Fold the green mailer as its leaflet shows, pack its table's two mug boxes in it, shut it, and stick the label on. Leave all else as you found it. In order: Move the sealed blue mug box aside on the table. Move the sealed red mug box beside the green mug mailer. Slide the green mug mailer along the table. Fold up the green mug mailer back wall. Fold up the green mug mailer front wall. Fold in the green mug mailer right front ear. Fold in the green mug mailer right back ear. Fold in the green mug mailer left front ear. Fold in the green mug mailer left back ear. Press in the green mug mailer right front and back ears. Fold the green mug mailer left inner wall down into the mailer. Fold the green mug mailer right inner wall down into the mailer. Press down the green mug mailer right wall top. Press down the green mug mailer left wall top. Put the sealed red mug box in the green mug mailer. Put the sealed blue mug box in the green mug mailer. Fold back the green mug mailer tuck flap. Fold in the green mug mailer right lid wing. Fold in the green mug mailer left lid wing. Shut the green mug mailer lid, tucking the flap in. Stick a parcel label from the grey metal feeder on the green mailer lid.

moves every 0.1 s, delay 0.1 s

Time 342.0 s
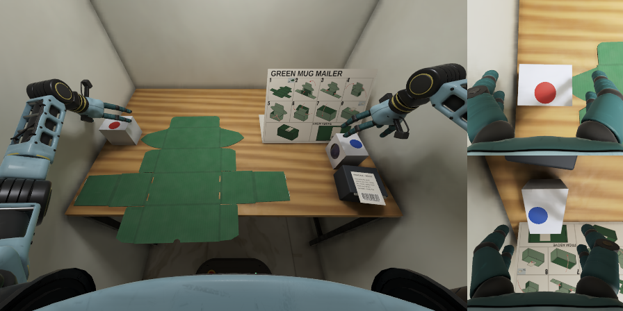C555 R616605351500597526400500500108t519438631i519562631m481562631r481438631e626552260 L380615378500584554600500499112t519576625i519425625m481425626r481576626e399577274 E500554

R500500499e496520503
Re495522503
Re494523503
Re492525505
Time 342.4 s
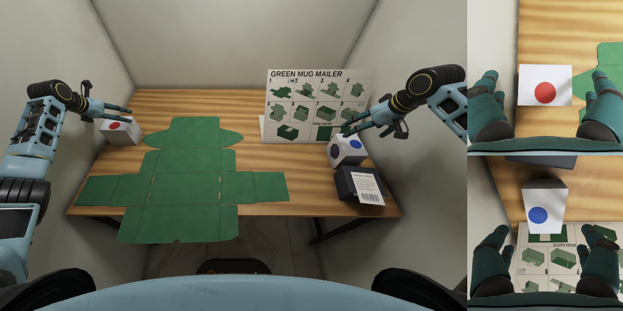C555 R616605351500597526400500500108t519438631i519562631m481562631r481438631e625559260 L380615378500584554600500499112t519576625i519425625m481425626r481576626e399577274 E500554

Re492522505
hold
hold
hold
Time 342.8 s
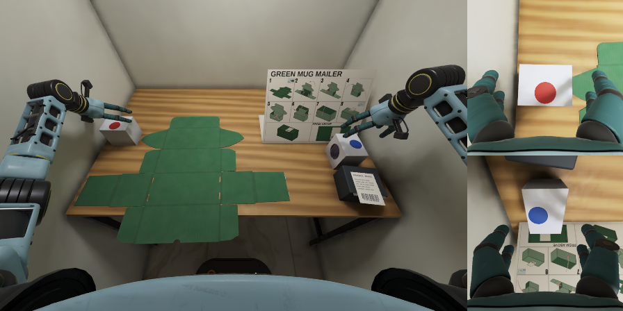C555 R616605351500597526400500500108t519438631i519562631m481562631r481438631e623566261 L380615378500584554600500499112t519576625i519425625m481425626r481576626e399577274 E500554

hold
R478504496496510504500t500509500i500491500m500491500r500510500 L512497486500510499500t500490506i500507505m500510506r500489506
R457509493492520509500t500512500i500488500m500488500r500513500 L524495473500520498500t500488505i500510506m500512505r500486505
R442512491490527512500t500511500i500489500m500489500r500512500 L532494462500528497500t500487505i500510506m500512505r500487505
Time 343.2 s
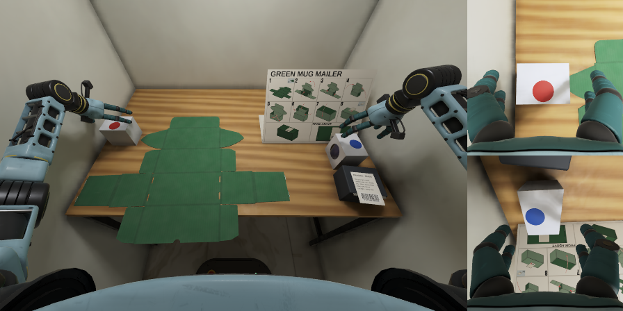C555 R613606350499597523400498506100t519442632i519558631m481558631r481443631e622567261 L382614376504584554600500493112t519571628i519427627m481428628r481572628e398577273 E500554

R438512490489529512500t500511500i500489500m500489500r500512500 L533495459499530496500t500489502i500511503m500512502r500489502
R438513490488529512500t500511500i500489500m500489500r500512500 L532497459499531496500t500487501i500511501m500514501r500486501
R438513490488529513500t500511500i500489500m500489500r500512500 L530500460499531496500t500489500i500512500m500512500r500488500
R438514490488529513500t500511500i500489500m500489500r500512500 L527506460499532496500t500490500i500511500m500511500r500489500
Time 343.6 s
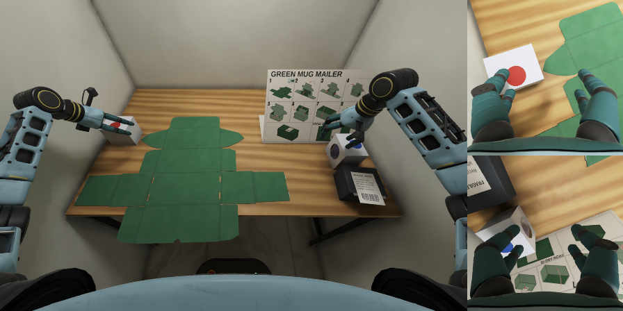C555 R589612346490599510412486545069t519458631i519544631m481544631r481459631e616574269 L395613361527584548590496456095t519553632i519442631m481446631r481554631e392581260 E500554

R438514489488529513500t500505500i500490500m500490500r500505500 L523511461499532496500t500490500i500511500m500511500r500489500
R438513489488529513500t500505500i500496500m500496500r500505500 L518517460499531496500t500489500i500512500m500511500r500489500
R439513490489529513500t500503500i500495500m500495500 L515521460498531496500t500490500i500511500m500511500r500489500
R439514490489529513500t500508498i500489498m500489498r500512498 L513524460498531496500t500489500i500511500m500511500r500489500
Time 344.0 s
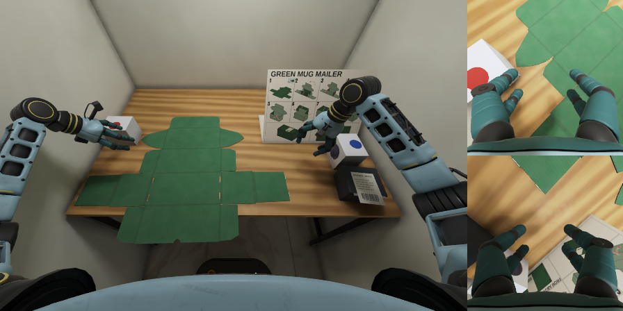C555 R569616343479598503432483571055t519464632i519536631m481536631r481465631e610579272 L402617349544583535570493429073t519543632i519453631m481456631r481544631e390582255 E500554

R439514490489529513500t500502500i500497500m500497500r500502500 L512526461498531496500t500496500i500511500m500505500r500496500
R439514489488529513500 L512527461499531496500t500496500i500505500m500505500r500495500
R439513489488529513500 L511526463499530496500t500497500i500505500m500504500r500496500
R439513489488530513500t500499500i500502500m500502500 L508518473499521497500t500497499i500504499r500496499
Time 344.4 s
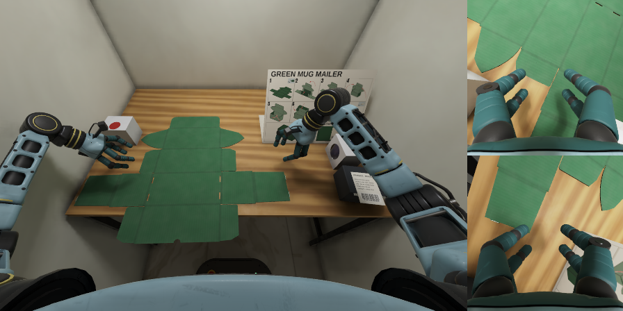C555 R547621340465594499463487592048t519467631i519532631m481532631r481469631e602587274 L407626336557581516540490409056t519536632i519463631m481464631r481536631e390584252 E500554

R439514488489530513500 Lt500488498i500519497m500518497r500482497
R439514488489529513500r500499500 L502502494t500495499i500506499m500507499r500493499
R439514488489529513500 L501499498500501500500t500502500i500499500m500499500r500502500
R439514489489529513500 Li500493501
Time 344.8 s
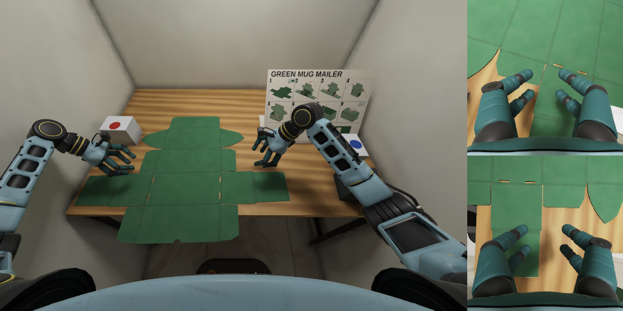C555 R523626336450587502503500600050t519467631i519533631m481533631r481467631e591597272 L408630331560580507527488404040t519529630i519472630m481473630r481527630e390585252 E500554

R443513490489528513500
R460509492493520509500
hold
R495501498 Lm500499500
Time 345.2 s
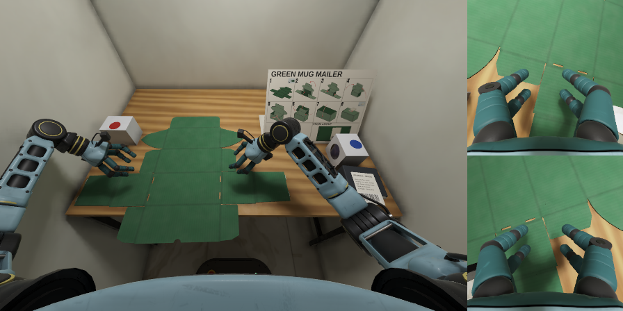C555 R508630333442581507527511595050t519467631i519533631m481533631r481467631e584603269 L408630331560580507526488404049t519533631i519468631m481468631r481533631e391585252 E500554

hold
hold
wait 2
R502499499
hold
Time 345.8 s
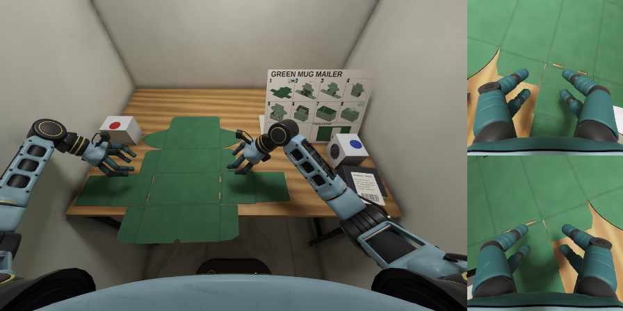C555 R507630333442581508529511595050t519467631i519533631m481533631r481467631e583604269 L408630331560580507527488404050t519533631i519467631m481467631r481533631e391585252 E500554

R502500500
hold
hold
R501499499
